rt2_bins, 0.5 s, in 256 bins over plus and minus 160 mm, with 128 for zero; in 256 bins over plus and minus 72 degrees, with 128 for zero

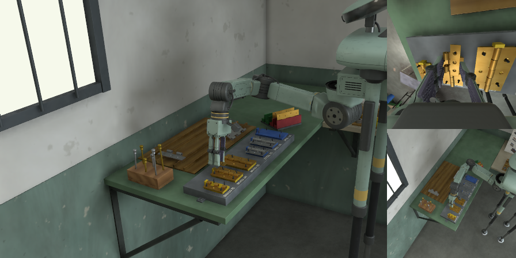R 558 359 83, -5 24 -97, -8 -97 -24, 34. Base. Camera -169 1510 768, 54 -75 -38, -83 -56 -6

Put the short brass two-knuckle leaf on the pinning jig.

0 85 190 122 128 129 135 203 128 128 128
